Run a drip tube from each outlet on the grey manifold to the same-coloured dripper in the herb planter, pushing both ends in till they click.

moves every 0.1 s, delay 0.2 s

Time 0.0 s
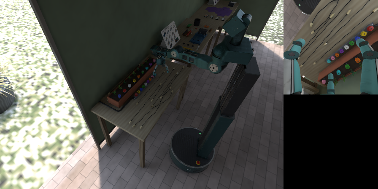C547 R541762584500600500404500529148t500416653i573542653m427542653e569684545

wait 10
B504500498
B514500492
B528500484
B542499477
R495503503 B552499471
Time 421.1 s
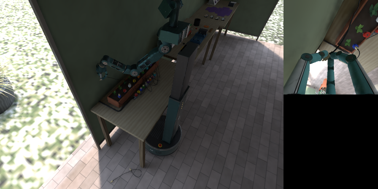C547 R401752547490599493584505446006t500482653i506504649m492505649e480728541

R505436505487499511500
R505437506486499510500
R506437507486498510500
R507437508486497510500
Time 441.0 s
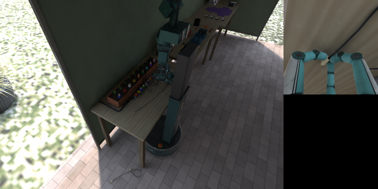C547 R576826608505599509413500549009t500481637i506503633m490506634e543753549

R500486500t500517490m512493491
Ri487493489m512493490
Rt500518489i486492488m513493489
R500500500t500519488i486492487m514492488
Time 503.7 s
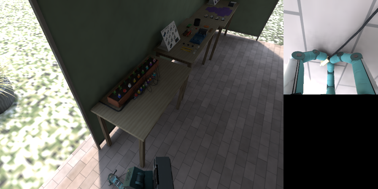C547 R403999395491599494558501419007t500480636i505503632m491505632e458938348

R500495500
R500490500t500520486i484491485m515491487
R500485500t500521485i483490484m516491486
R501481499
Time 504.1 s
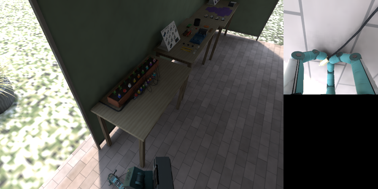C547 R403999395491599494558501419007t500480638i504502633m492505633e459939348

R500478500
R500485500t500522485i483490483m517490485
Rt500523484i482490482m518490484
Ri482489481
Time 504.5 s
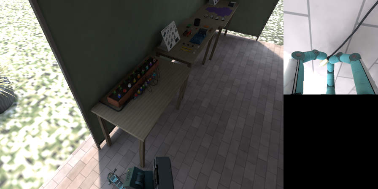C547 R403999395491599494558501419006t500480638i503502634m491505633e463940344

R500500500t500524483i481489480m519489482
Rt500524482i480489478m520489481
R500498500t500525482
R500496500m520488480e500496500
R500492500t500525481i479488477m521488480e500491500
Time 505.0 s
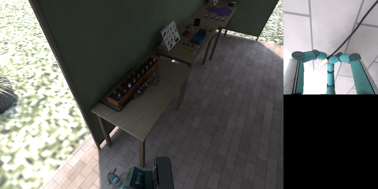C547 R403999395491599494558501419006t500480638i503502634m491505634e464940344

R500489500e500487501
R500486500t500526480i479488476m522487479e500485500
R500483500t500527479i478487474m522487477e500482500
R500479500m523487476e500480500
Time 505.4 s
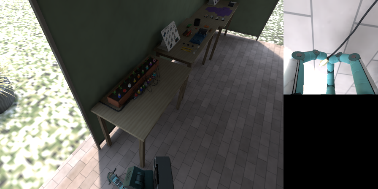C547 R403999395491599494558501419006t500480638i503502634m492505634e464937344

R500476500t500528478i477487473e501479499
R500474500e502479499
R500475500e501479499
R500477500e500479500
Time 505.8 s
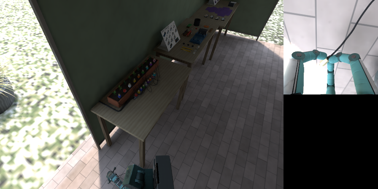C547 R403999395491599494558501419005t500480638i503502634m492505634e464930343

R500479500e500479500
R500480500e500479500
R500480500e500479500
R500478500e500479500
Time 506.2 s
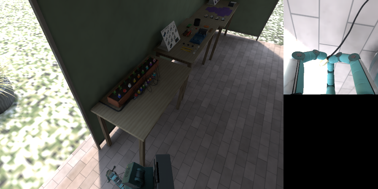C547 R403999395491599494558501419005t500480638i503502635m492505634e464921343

R500479500e500479500
R500479500e500479500
R500480500e499479501
R499478500e500479500
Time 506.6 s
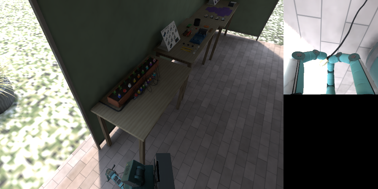C547 R404994395491599494558501419005t500480638i503502635m492505634e464912343

R500479500e500479500
R500479500e500479500
R500480500e500479500
R500480500e500479500
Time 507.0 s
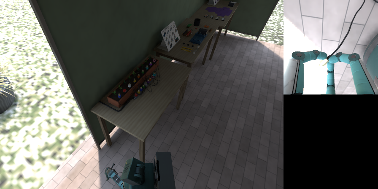C547 R403985395491599494558501419005t500480638i503502635m492505634e464903343

R500479500e500479500
R500479500e500479500
R500480500e500479500
R500480500e500479500
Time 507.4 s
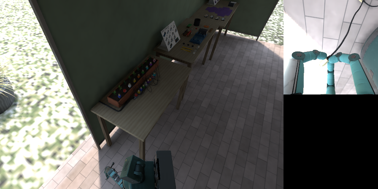C547 R403977395491599494558501419005t500480638i503502635m492505634e464894343

R500480501e500479500
R500479501e500479500
R500478500e500479500
R500478500e500479500
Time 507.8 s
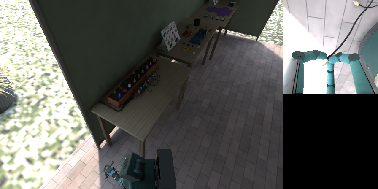C547 R403968395491599494558501419005t500480638i503502635m492505634e464885343

R500480499e500479500
R500479500e500479500
R500478500e500479500
R500479500e500479500
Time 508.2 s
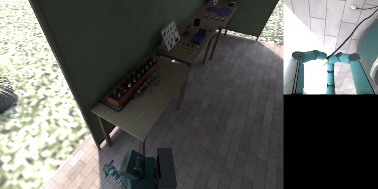C547 R404959395491599494558501419005t500480638i503502635m492505634e464877343

R500480500e500479500
R500479500e500479500
R500479500e500479500
R500479500e500479500
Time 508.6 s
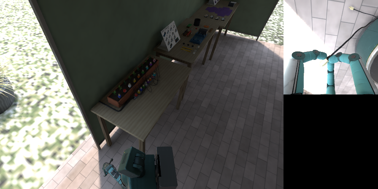C547 R404950395491599494558501419005t500480638i503502635m492505634e464868343

R500480500e500479500
R500479500e500479500
R500479500e500479500
R500478500e500479500
